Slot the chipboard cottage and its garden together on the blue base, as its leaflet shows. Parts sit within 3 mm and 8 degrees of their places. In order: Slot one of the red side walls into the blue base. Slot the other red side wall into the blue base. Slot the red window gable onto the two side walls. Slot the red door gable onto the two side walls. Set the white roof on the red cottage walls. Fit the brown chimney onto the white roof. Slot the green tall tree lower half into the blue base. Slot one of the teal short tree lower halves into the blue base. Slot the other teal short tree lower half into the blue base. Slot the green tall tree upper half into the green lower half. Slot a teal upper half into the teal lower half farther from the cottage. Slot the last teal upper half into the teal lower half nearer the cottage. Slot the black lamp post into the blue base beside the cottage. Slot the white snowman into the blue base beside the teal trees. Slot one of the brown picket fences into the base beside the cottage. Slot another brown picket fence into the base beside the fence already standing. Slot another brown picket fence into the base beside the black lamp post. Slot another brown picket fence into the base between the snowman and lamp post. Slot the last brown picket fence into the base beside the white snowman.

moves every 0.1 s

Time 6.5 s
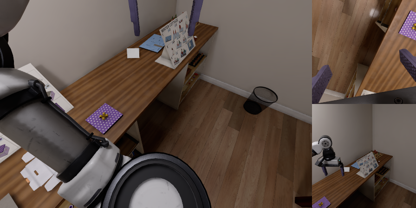C553 R506532325500600501400500500110e439518283 E500553

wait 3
R501500500500500499500
R503501500499500497500
R505503500498500496500
R507504500498500494500
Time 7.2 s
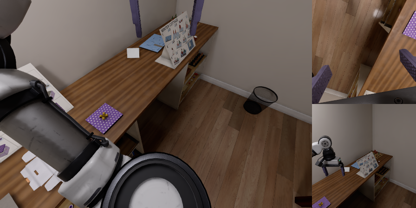C553 R508533325505600499400505500110e438519284 E500553

R509504499497500492500e495512508
R511504499496500490500e495515511
R514505499495500489500e495517512
R516505498494499487500e494519513
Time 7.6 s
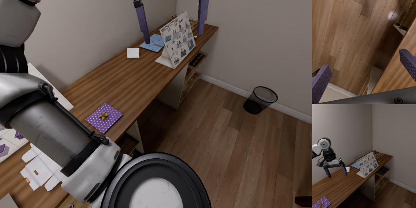C553 R513535325519598493402519499110e436524288 E500553

R517504497492499486500e494522515
R519503496491499484500e494525516
R520503495489499483500e495528517
R521501494488499482500e496531518
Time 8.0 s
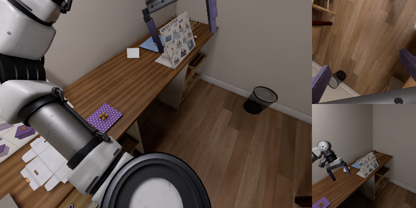C553 R521536323541589480409540494110e434535294 E500553

R522498493486499481500e497535520
R522495492483499481500e500535521
R521493492481500481500e502537521
R520490492479500480500e504541521
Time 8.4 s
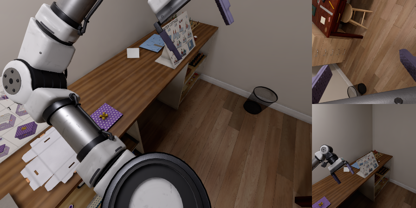C553 R530534320562568461423560480110e433549302 E500553

R519487492476500480500e506546521
R516484493473501481500e509547520
R514481495471502482500e512548519
R511477496469504482500e518551520
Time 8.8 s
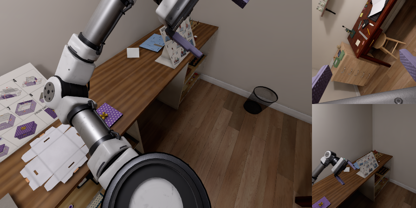C553 R536526317575529440439566456110e437568310 E500553

R509467492469508484500e529550525
R506458484476513488500e540536530
R503453475487516492500e546515532
R498453469496517494500e549501531
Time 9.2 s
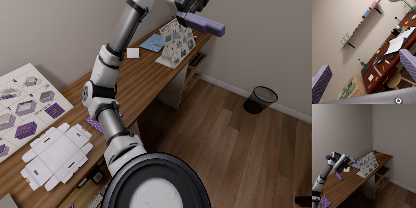C553 R538509309564499423439561449110e451582322 E500553

R492455466501517494500e553496529
R485459467502517494500e553494525
R480463470501518494500e557494522
R475466475500519494500e558495518
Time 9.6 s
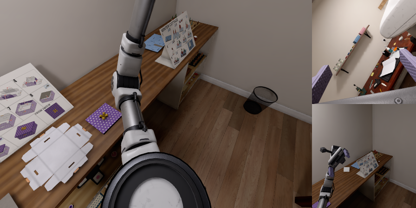C553 R532495298546496411434566464110e473580332 E500553

R472470480499519494500e559494514
R468475485499519494500e562494510
R465480491499520494500e563495506
R464487496499521494500e562497501
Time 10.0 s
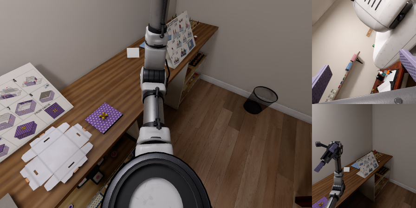C553 R519483291519493402432571481110e498577337 E500553

R463499492504523491500e560494497
R460520476515527485500e563491492
R456549459529532475500
R454575454539538465500e562479483
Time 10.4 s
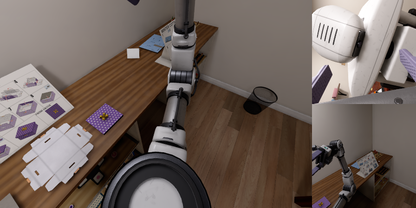C553 R500496280477521405456585529110e523575334 E500553

R456593467543544458500e559478479
R462593492539549455500e555474475
R465578517529553455500e551471472
R464555536514553461500
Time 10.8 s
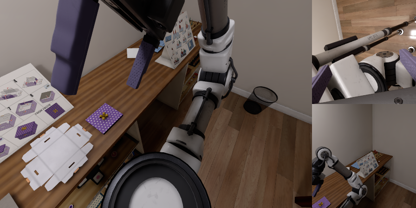C553 R483530279460579453544561566110e546565324 E500553

R463534546501549471500
R466525550495545478500
R472525552494543482500e519476480
R481528554495542484500e518477479
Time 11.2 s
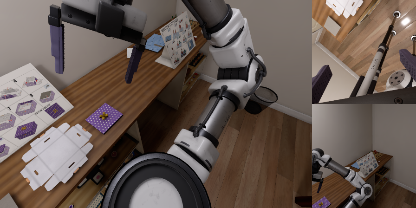C553 R471542300464589472589542518110e556554315 E500553

R490531555497540485500e516480480
R498533554498538485500e514482481
R506534552498536486500e512482481
R513534549499534487500e511484482
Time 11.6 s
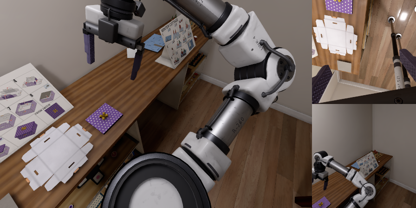C553 R472556323472595485592522467110e562546307 E500553

R519532546501531488500e509485483
R524531541501529488500e508486484
R527529536501527489500e507488485
R528526532502524489500e506488486
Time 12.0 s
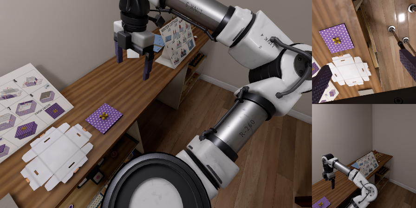C553 R483569339484598494574508433110e566541301 E500553

R529523528502521490500e505489487
R528520523502518492500e504490488
R527518518502516493500
R524514515502513494500
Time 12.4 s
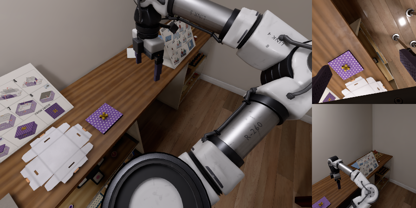C553 R494577348494600499555502417110e567537296 E500553

R520511512501511494500
R515509509501508496500
R511506505501506497500
R507503502
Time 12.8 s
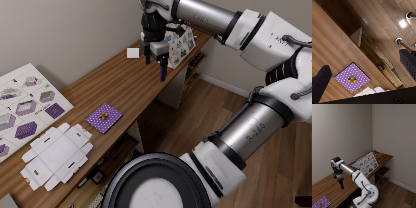C553 R501580351500600500546500411110e568536294 E500553

R502501501500501499500
hold
hold
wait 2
B501499500
